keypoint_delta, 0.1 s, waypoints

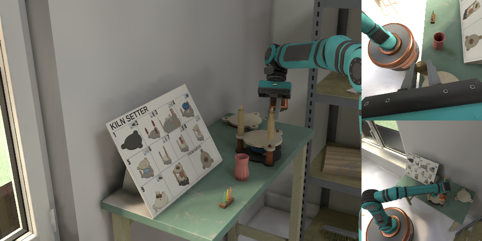R 298 597 1515, -19 75 -63, -95 1 30, 22. Camera 789, -1 37 93, 100 3 0

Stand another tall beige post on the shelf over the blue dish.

R504519498473502510515500496
